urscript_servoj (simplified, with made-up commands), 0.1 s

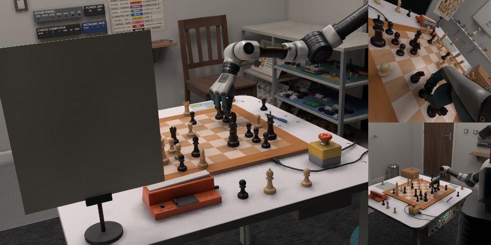R joints 35 41 63 53 -68 -32, 551 -526 59, -1 0 -100, 98 22 -1, 8, tips 15 34 124, 24 55 125, 6 59 125, -10 43 56, -22 42 51. Torso joints 306. Base. Camera 1660 635 591, -58 -74 -33, -77 63 -7
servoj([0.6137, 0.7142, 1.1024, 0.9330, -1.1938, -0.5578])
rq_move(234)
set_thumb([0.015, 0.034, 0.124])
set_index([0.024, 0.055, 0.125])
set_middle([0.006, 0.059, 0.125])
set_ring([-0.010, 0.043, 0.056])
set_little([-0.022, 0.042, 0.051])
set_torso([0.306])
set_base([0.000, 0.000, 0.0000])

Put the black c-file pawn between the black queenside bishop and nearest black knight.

servoj([0.6192, 0.7066, 1.0783, 0.9295, -1.1801, -0.5674])
rq_move(255)
set_thumb([0.016, 0.046, 0.120])
set_index([0.022, 0.050, 0.123])
set_middle([0.006, 0.052, 0.123])
set_ring([-0.011, 0.042, 0.056])
set_little([-0.021, 0.041, 0.052])
set_base([0.000, 0.000, 0.0002])
